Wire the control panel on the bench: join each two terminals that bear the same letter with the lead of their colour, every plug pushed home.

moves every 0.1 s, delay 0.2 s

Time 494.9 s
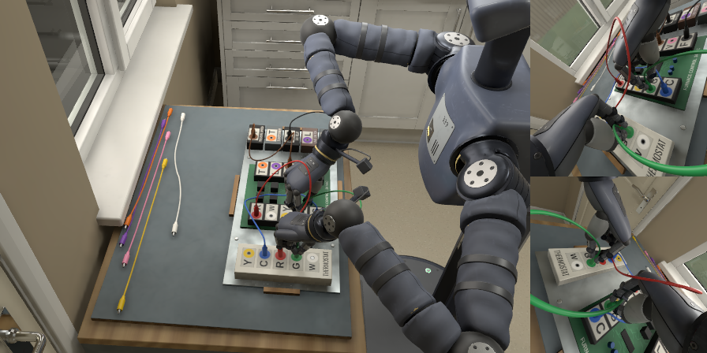C546 R523727442499600499414498449000t512543624i526557627m507553624r490541561l479540555e533666534 L518727412499600501577501437000t515463624i524448626m506457623r490458560l478460555e580686329

hold
hold
hold
R500506501t502503499i499495499m500499500 L499507499t500494498i499504499m500497501l501501501
R500502500t500499500i500499500m500499500 L499503500t500500499i500497500m501489502r500500502l500500502
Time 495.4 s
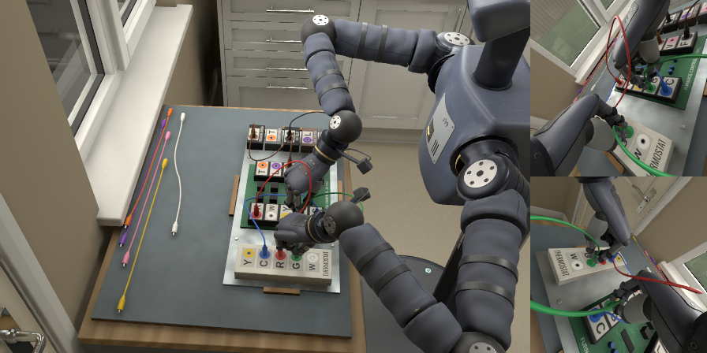C546 R523727442498600499414498449000t512543624i526557627m507553624r490541561l479540555e533666534 L518727412499600501577502437000t515464624i524449626m506457623r490458561l478460555e580686328

R500500500t500498500i500501500m500501500 L499502500t500506500i501488501m501481502l500500502
R500499500t500497500i499503500m500503500 L499500500t500508500i501486500m501480502r500500502l500500502
R500497500t500497500i499504499m500505500 L500498501t500508501i499488499m500486501r500500502l500500502
R500496501t501491500i500507499m500509500r500500501l500500501 L500495501t500504501i499495499m499490501
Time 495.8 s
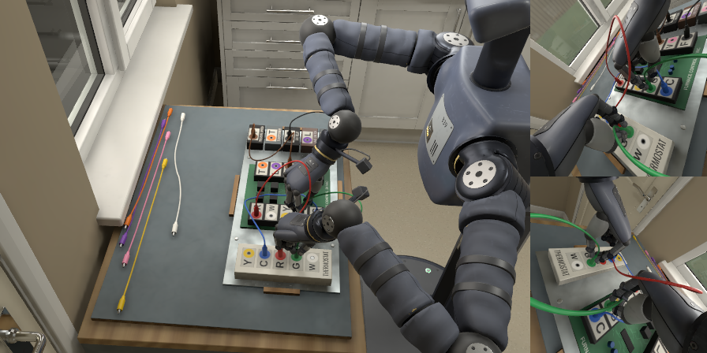C546 R523727442500600500414500449000t512541624i526558627m507553624r490541561l479540555e533665534 L518727412500600500577500437005t515465624i524445626m506447624r490458563l478460557e580687329

R499494503t502489501i499508499m500509501r500500502l500500502 L499493499t500501500i499499500m499492501l500500501
R498493505t502491500i499505499r500499503l500499502 L497492496r500501501
R497492509t502495500i499501499r500499503l500499502 L494492492i500501500
R496491514i499499500r500500502l500500502 L493491487r500501501l501501501
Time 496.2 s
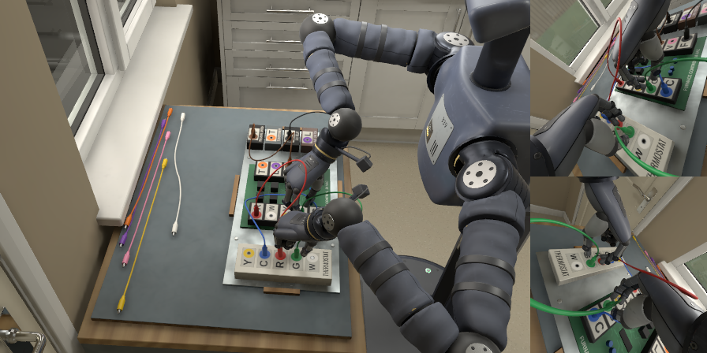C546 R523725442500600500414500449016t513533624i525565626m507562625r490541562l479540556e533664534 L518725412500600500577500437024t515472625i524434625m506434625r490458565l478460558e579686329

R496491519r500500502 L494491481m501500500
R499492523e508493524 L496492477m501503500
R502492526e510493527 L500492473m500504500
R505491526e511494527 L503490472m500503500
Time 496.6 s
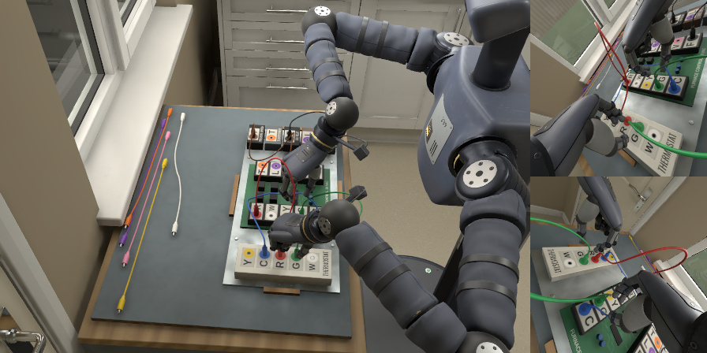C546 R521721448500600500414500449022t515529624i524566626m507565625r490540565l478539559e535662541 L515721406500600500577500437024t515472624i524435625m506430625r490460566l479461559e582683327

R506491522e511493523 L504491476
R504493516 L503494482
R502497509 L501497490
hold
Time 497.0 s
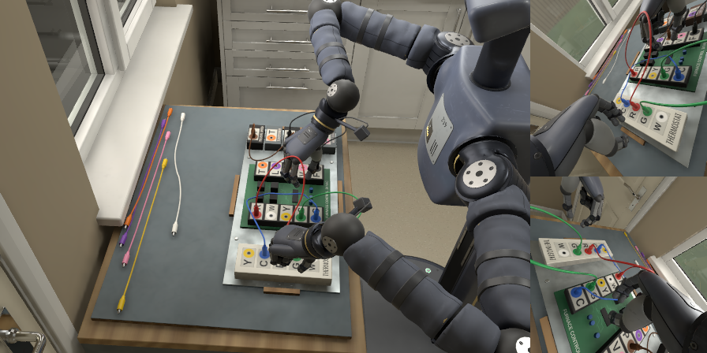C546 R523717458499600500414499449022t515528624i524566626m507565625r490540566l478539559e539659552 L516717395500600500577500437022t515472624i524435625m506434625r490460566l479461560e592674324

hold
hold
R500500500
hold
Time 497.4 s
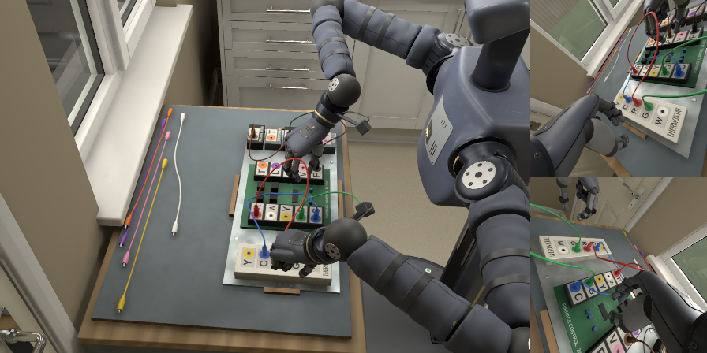C546 R524716461500600500414500449022t515528624i524566626m507565625r490540566l478539559e540658554 L516716392500600500577500437022t515472624i524435625m506434625r490460566l479461560e594673324

L502500500
hold
hold
hold
L500500501
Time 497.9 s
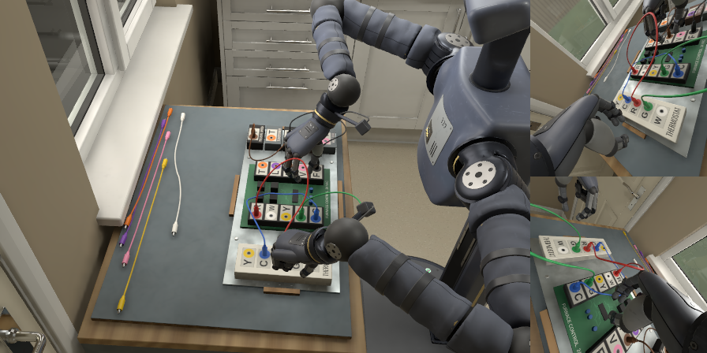C546 R524716461500600500414500449022t515528624i524566626m507565625r490540566l478539559e540658554 L517716392500600500577500437022t515472624i524435625m506434625r490460566l479461560e595672324

Lt500504501i500494501m499504498
Lt500516503i498481503m499516486
Lt500530501i495469501m499523466
Lt500533498i495468497m500517460
Lt500524496i494480495m501506470
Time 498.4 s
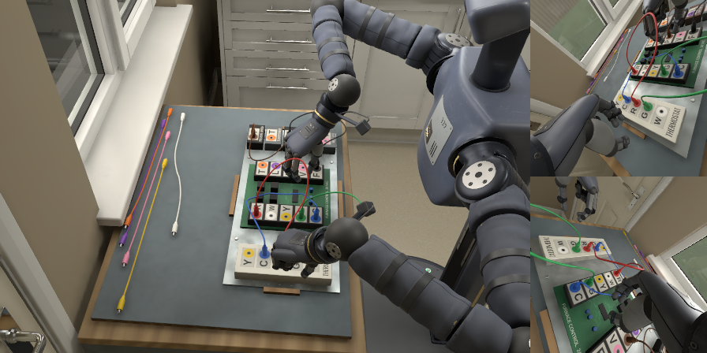C546 R523716461500600500414500449022t515528624i524566626m507565625r490540566l478539559e540658554 L517716393500600500577500437029t515478626i523427627m506441621r490460566l479461560e594672324

Lm501500486
Lm501500495
Lm500499496
Lt500501500
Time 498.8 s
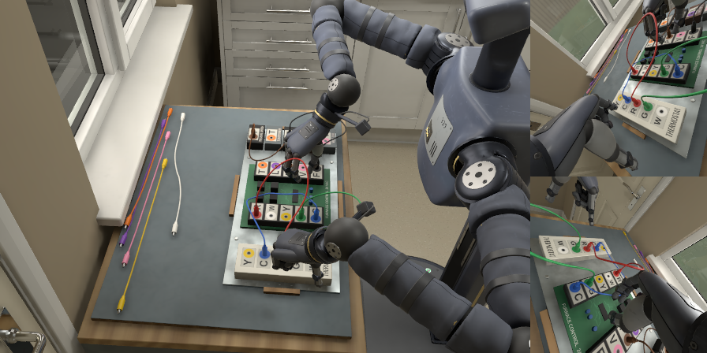C546 R524716461500600500414500449022t515528624i524566626m507565625r490540566l478539559e540658554 L517716393500600500577500437068t515510623i516398625m506458579r490460566l479461560e594672324

hold
hold
hold
hold
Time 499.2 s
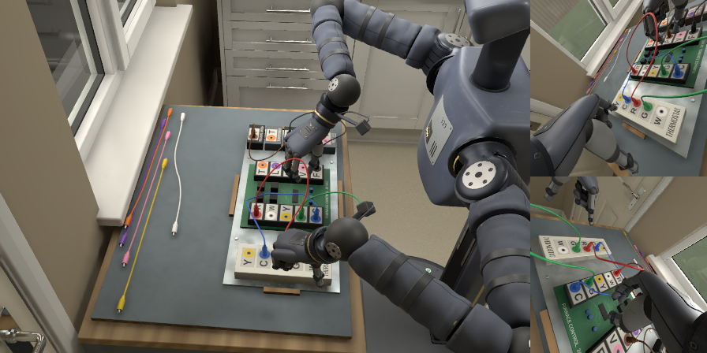C546 R524716461500600500414500449022t515528624i524566626m507565625r490540566l478539559e540658554 L517716393500600500577500437070t515513623i516399625m506457575r490460566l479461560e594672324

Rt500496501i500506501m499497498
Rt500484502i498519502m499485486
Rt500470501i495531500m499479468
Rt500466498i495531497m500484457
Rt501475497i494520496
Rm501499486
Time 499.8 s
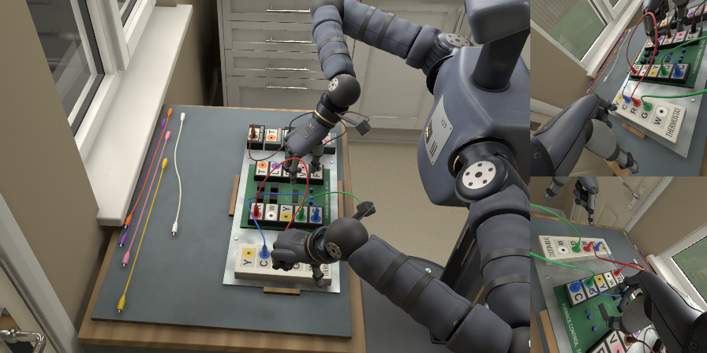C546 R524716461500600500414500449040t515512626i522586628m505549608r490540566l478539559e540658554 L517716393500600500577500437070t515512623i516399625m506457575r490460566l479461560e594672324

Rt500496499m501500495
Rm500501496
R500499500t499503501i499496501 L500499500t500496501i499503500
R497494503501501500500t500512501i499489501 L498493502499499501500t500488501i499511500
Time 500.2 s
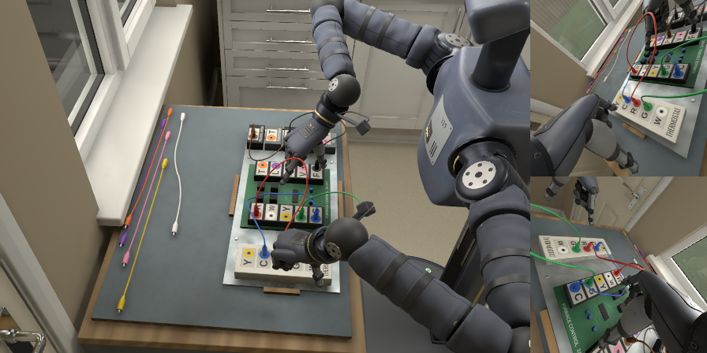C546 R524716461500600500414500449071t515488623i516606624m506543577r490540566l478539559e540658554 L517716393500600500577500437070t515512623i516399625m506457575r490460566l479461560e594672324

R493486507502502500500i499488501 L495486504498497501500
R488476512503503501500t500512500i500487500 L490476507497495501500t500487500i500506499
R483467516504504502500t500511500i500487500 L486467510496493501500t500488500i500508499e465515509
R478465520505505501500t500513500i500487500 L483465513495492502500t500487500i500511500
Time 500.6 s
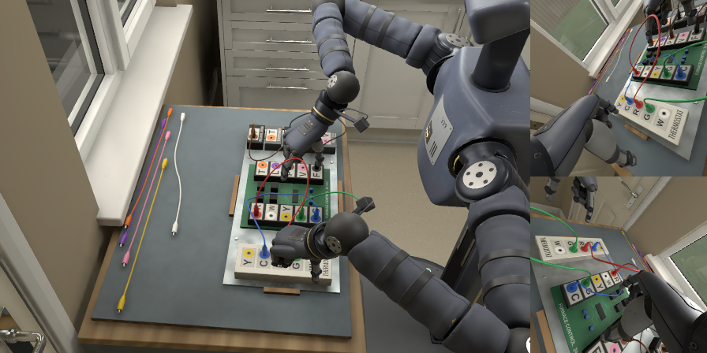C546 R522713462500600502413500451056t515498625i515595625m506544574r490540566l478539559e541656555 L516713393499600499579500438054t515502624i515410626m506457575r490460566l479461560e592674324

R475469523505506501500t500513500i500487500 L480468515495492502500t500488500i500511500
R471480527504506502500t500511500i500488500 L476479517495492502500t500489500i500512500
R468490531504505502500t500510500i500488500 L473490519495493502500t500490500i500512500
R464498535504504501500t500509500i500489500e509501514 L471498521496494501500t500491500i500513500
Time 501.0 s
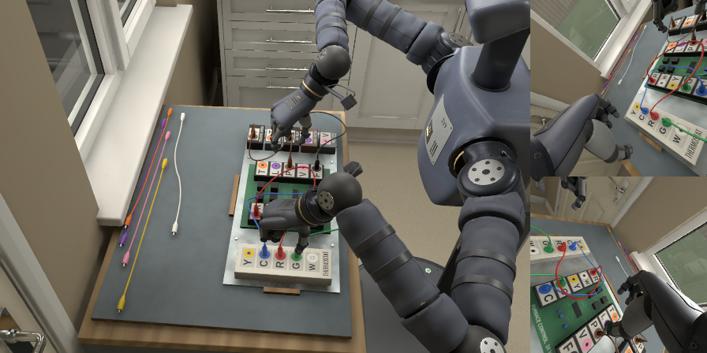C546 R513699470498600508410502457034t515513624i515578625m506544574r490540566l478539559e545648558 L509699398497600492585498448034t515487624i515420625m506457575r490460566l479461560e575681329

R463502536504504501500t500509500i500495500e508503513 L470502521496494501500t500491500i500506500
R463504536504504501500t500499500e506505511 L469504521496494502500t500501500
R463504535503504502500t501504499i501493499m500500499r500500499 L469504521497495502500t501496499i501507498m500500498r500500499l500500499
R463504535503504502500t500503500i500498500m500500501r500501500 L469504521497495502500t500498500i500502500m500499500r499500500l500500501
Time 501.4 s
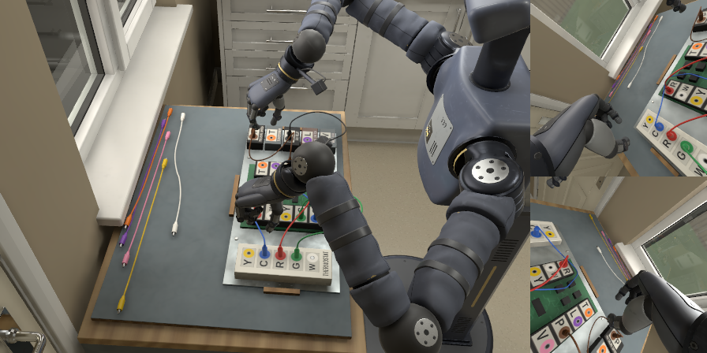C546 R498697485497599514407502464015t515524625i515566625m506544574r490540566l478539559e549649564 L496697406497599486590497457015t515475624i515434626m506457575r490460566l479461560e556684341

R463504536504504501500t500505500m500500501r500500501 L469504521497494502500t500496500l500500501
R462504536504504501500t499500500i499500500r500500501 L470503521496494502500t500497501m500500501r500500501
R462504535504504502500t500505498i500494498m500500498r500500499e499504500 L470504521496494502500t500496499i500505499m500500499r501500500l500500499
R463505535503503502500t500502500i500501500m500500499r500500499e498504499 L470505521497495502500t500499500i500500499m500501500
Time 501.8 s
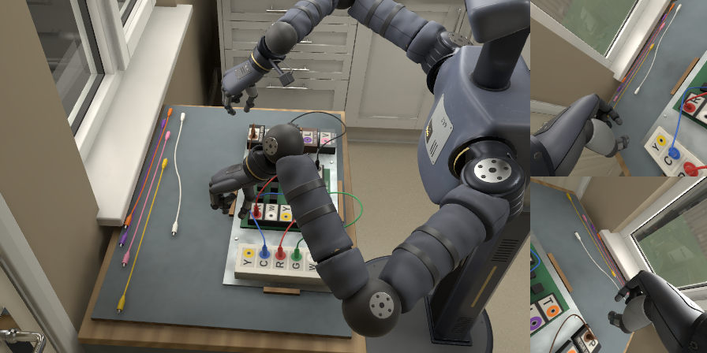C546 R481699501497598519405503469011t515528624i515563625m506543575r490540566l478539559e550652567 L482699415496598481594497465011t515473624i515436625m506456574r490460566l479461560e543685353

R464506534503503502500i500502501e496505497 L470506520497495502500i500499500
R466512532504504502500t500499501m500500501r500500501 L472511519496494502500
R468517530504504502500 L474517518496494502500r499500500
R470523528504504502500 L475523517497494502500m500499500l500500501
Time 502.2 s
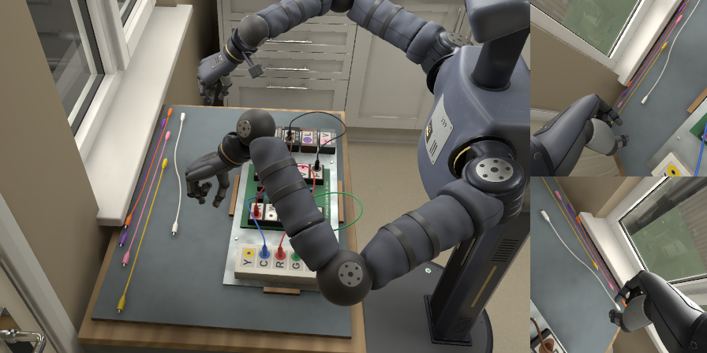C546 R465701517496597524403502475008t515530624i516563625m506544574r490540565l478539559e549654567 L469701424496597475596497473008t515470624i516437625m506457574r491460566l478461559e534684367

R472526527504504502500 L476526516497494502500
R473528526504504502500 L477528515496494502500
R473527526504505502500 L478528515496494502500
R474526524504504502500 L478526515497494503500
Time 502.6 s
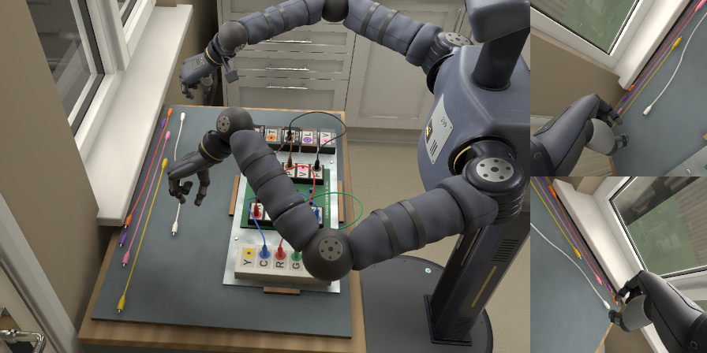C546 R451710529496595530402502481009t515530624i516564626m506543574r490540566l478539559e545660563 L458710432497595469598498483009t515471624i515436625m506456575r490460566l478461560e529686379

R476524522503503502500 L480524514497495502500
R482518517503503501500 L486518510498496501500
R488511511502502501500 L491511506499498502500
R494505504 L496505502499499501500
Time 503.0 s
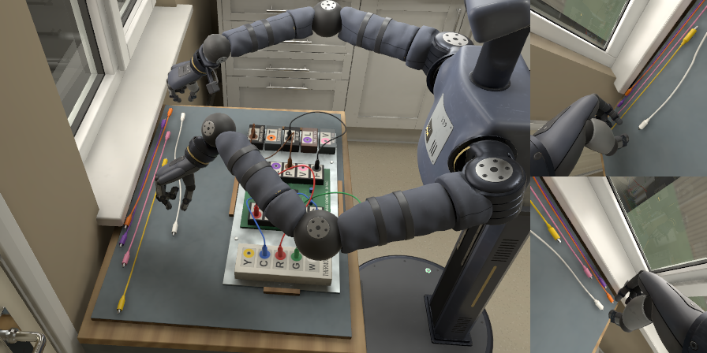C546 R440722541496593535401501487009t515530624i516564626m506543574r490540566l478539559e540668556 L448721438498593464600499491010t515471624i515436625m506456575r490460566l478461560e526688393

hold
hold
hold
L500500500
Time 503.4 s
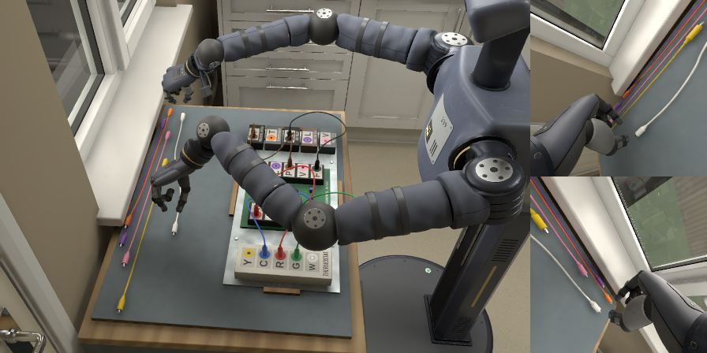C546 R437725544496593537401500489009t515530624i516564626m506543574r490540566l478539559e539670553 L446725439498593462600500494010t515471624i515436625m506456575r490460566l478461560e526689397

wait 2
R501502499505500501500e498495497 L500503501496501501500
R501506498510500501500 L500506502490501501500
R501509496514500501500 L501510502486501501500
R501511497517501502500 L500512502483501502500
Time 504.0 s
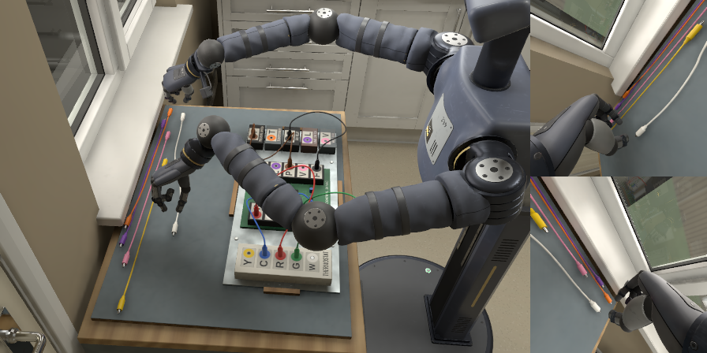C546 R437725544495592540401500489009t515530624i516564626m506543574r490540566l478539559e538669553 L445725439497592460600500493010t515471624i515436625m506456575r490460566l478461560e526689397

R501513496519501502500 L501513502481501502500e499499521
R501513496519500502500 L501513502481501502500
R501513497519500502500 L500512502481501502500
R501513497519501502500 L501513502482501502500
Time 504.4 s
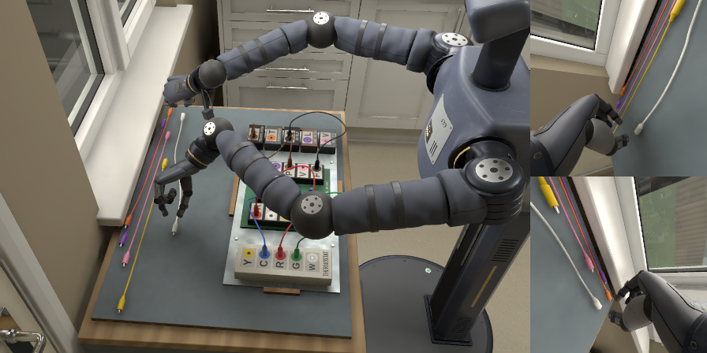C546 R437730543494579561401500489009t515530624i516564626m506543574r490540566l478539559e536670547 L446730439495579439600500492010t515471624i515436625m506456575r490460566l478461560e525689405

R501514498517501502500 L501514502483501501500
R501514498514500501500 L501516501486501501500
R500515498509500501500 L500516501491501501500
R500515499e500517492 L500515500
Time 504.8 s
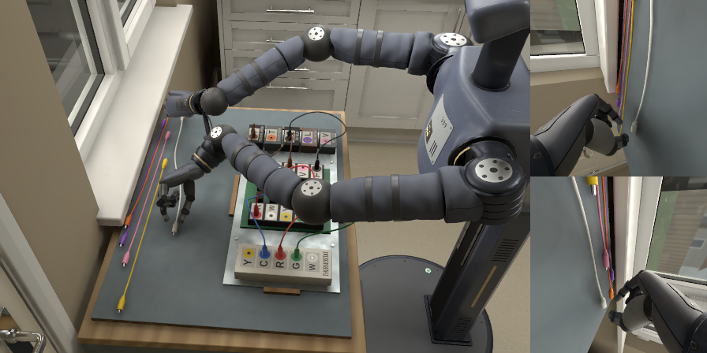C546 R437735543492560580400500490009t515530624i516564626m506543574r490540566l478539559e533676538 L446735439492560420600500490010t515471624i515436625m506456575r490460566l478461560e526691416

R501514500 L500514500
R501512501 L501512500
R500510500 L501510500
R500511500 L500512500t501500500
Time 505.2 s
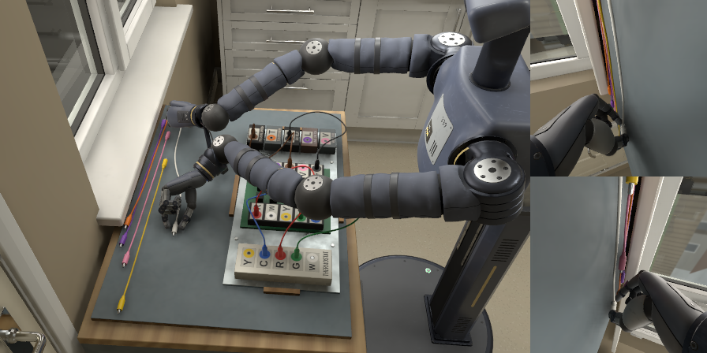C546 R437741542492553584400500490009t515530624i515564626m506543574r490540566l478539559e533682534 L446741439491553416599500489010t515471624i515436625m506456575r490460566l478461560e528695421

R499512500t501504500i501494499 L499512500t502497500i501505500
Rt501504500 Lt502496500i501506500
Rt501505500i501493499 Li501507500
Rt501505500i501493499 Lt501495500i501508499
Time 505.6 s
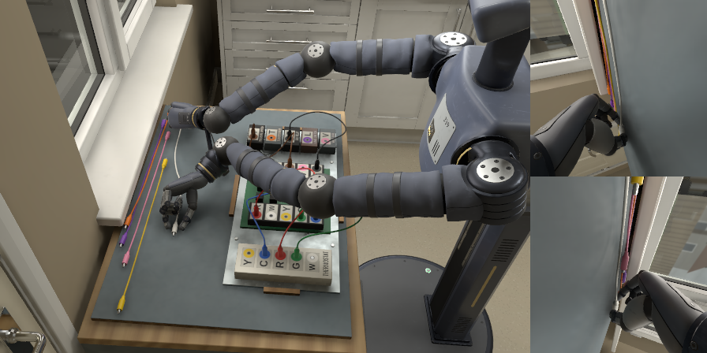C546 R438741542491552585400498490008t514531624i515564626m506544574r490540566l478539559e533684533 L446741439490552415599502489009t513469624i515435626m506456575r490460566l478461560e529696422

Rt501505500i501492499 Li501510499
Rt501505500i501492499 Lt502495500i502511499
Rt501505500i501491499 Lt502495500i502511499
R500512501499500497500i501490499 Lt501495500i502511498
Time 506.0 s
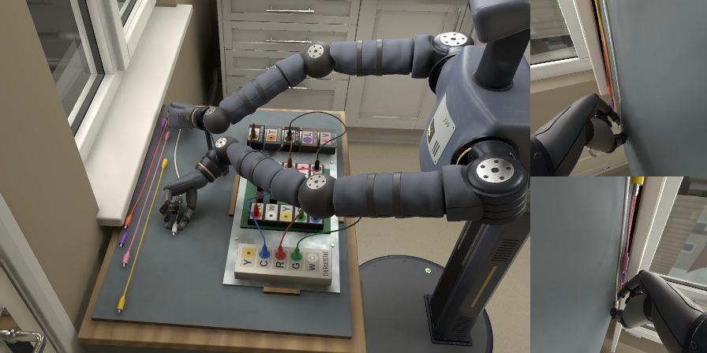C546 R437741542490552585401498490003t514535625i515563626m506544574r490540566l478539559e533684533 L446741440489552415599503489004t514466624i515437627m506456575r490460566l478461560e529696422

Rt501503499i501493498 Lt502498499
Rt502508497i502487496m500500498r500500498l501500499 Lt502494498i503516496m500500499r500500499l501500499
Rt502514495i503482493m500500497r500500497l501500497 Lt502489496i503521493m500500497r500500497l501500497
Rt502514495i503480493m500500497r500500497 Lt502486495i504523492
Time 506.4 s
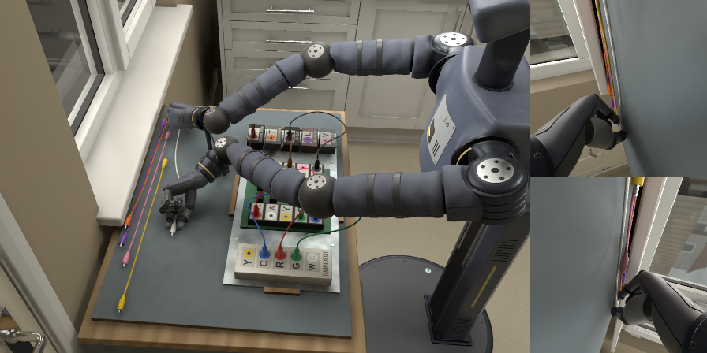C546 R437741542490552585401498490000t514538625i515561627m506544574r490540566l478539559e533684533 L446741440489552415599503489000t514463625i515439628m506456575r490460566l478461560e529696422

R500511501t502514495i504480493m500500497r500500497l501500497 Lm500500497r500500497l501500497
R500506501m500500497r500500497 L501507499i504523492m500500497r500500497l501499497
R500500501m500500497r500500497l500500498 L501501499t502488496m500500497
R501495501m500500497r500500497l500500498 L501495499m500500497r500500497l500500498
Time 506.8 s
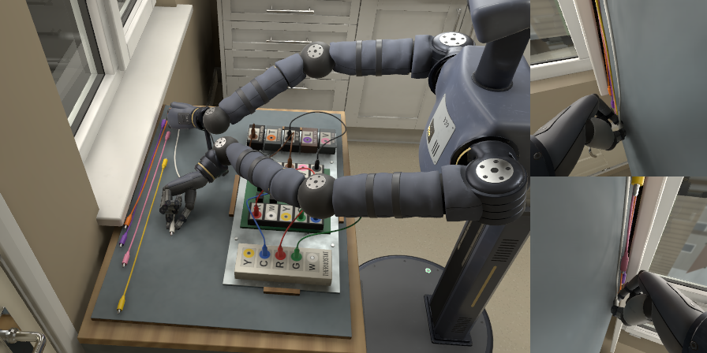C546 R437741542490552585401498490000t514540624i515561627m506544571r490540563l479539556e533684533 L445741440489552415599503489000t514460624i515441627m506456571r490460563l479461557e529696422

R501491500 L501491499m500500497r500499497l500500498
R501491500t502512496i501483494m500500497r500501497l500501498 L501491499t502487496i503518494m500500497l500500498
Rt502508497i500488496m500500497 Lt502491497i502512496m500500497r500499498l500499498
Rt502507498i500490497 L500500500t502492498i502511497m500500497r500499499
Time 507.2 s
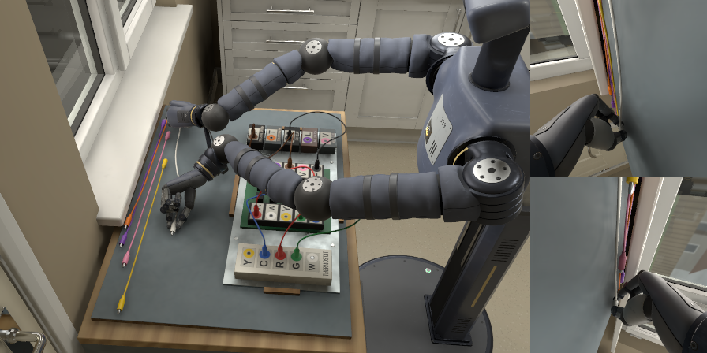C546 R437739542492553585400500490000t514539624i518560627m506544567r490540559l479539553e533681535 L446739439490553416599501489000t514463625i516443627m506456567r490460559l479460554e528695420

Rm500501499r499502500l500501500 Lt502490497m500500499r500498499
Rt502509497
Ri501491497 Lr500499500l500500501
hold
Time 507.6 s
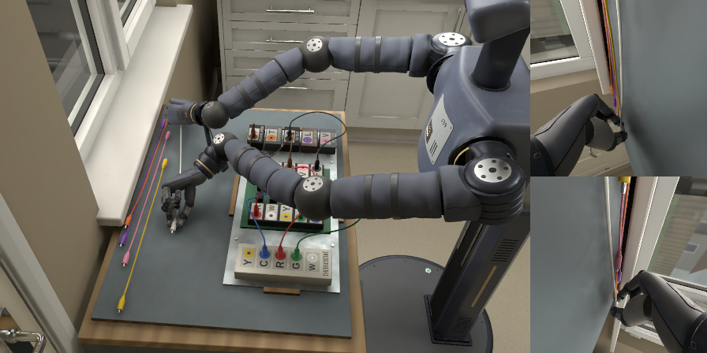C546 R437738542492553584400500490000t514537625i516559626m506544564r490541557l478541552e533681535 L446738439491553416599500489000t514465625i516443627m506456564r490458557l478459552e528694420

hold
hold
R500499500t502512497i502489497 L500498500t502486496i501513496l501499500
R500496500t502513496i502488496m500500499r500500499l500500499 L500496500i502513496m500499499r500500499l501499499
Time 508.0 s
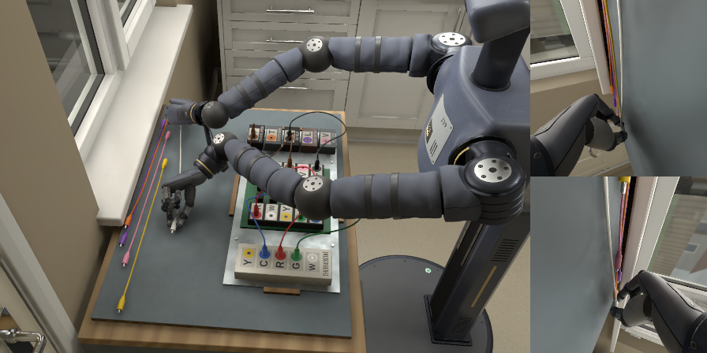C546 R437738542492553584400500490000t515537625i516559626m506545564r490542558l478541552e533681535 L446738439491553416599500489000t514465625i516443627m506456564r490457558l478459553e528694420

R500495500 L500495500t502485495
R501495500r500501498 L500496500l500500499
L500497499
hold
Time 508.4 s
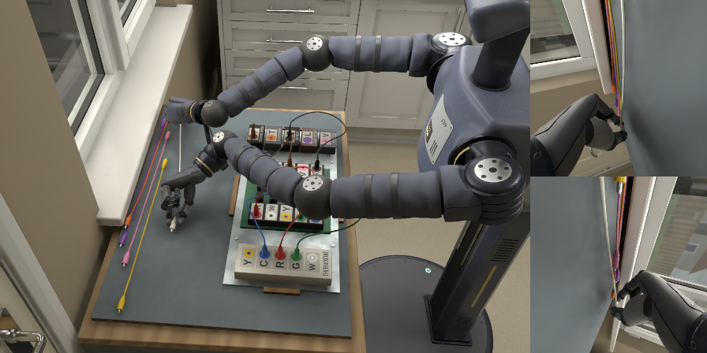C546 R437737542492553584400500490000t515537625i516559626m506545564r490542557l478541551e533680536 L446737440491553416599500489000t514464625i516442627m506455564r490457557l479458552e528693419

hold
hold
R500500500 L501505500t502488496m500500499r499499499
L501509500
L500511500t503489496i501512496
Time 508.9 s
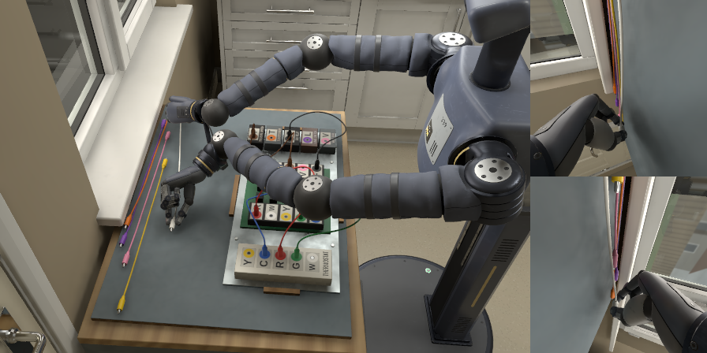C546 R437736542492553584400500490000t515537625i516559626m506545564r490543556l478541551e533679536 L446736439491553416599500489000t514463625i516442627m506455564r490457557l478459551e527693419

L500510500t502491497i501509497
L500506500t500497499i500503499
Lt499501500i500499500
Lt499502500i500498500
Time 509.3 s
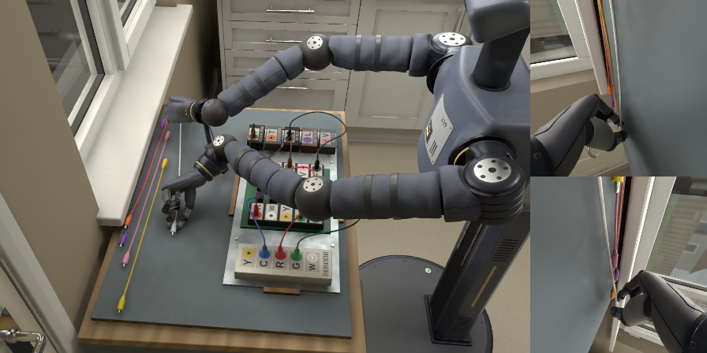C546 R437736543492553584400500490000t515537625i516559626m506545564r490543556l478541551e533679536 L446740439491553416599500489000t515464624i516442627m506455563r489457556l478459551e528695420

Lt500503500i500497500
Lt500503500i500495500
Lt501507500i500490499m500501505r501502503l500501502
Lt500505500i499491499m500501504r500501503l501502505
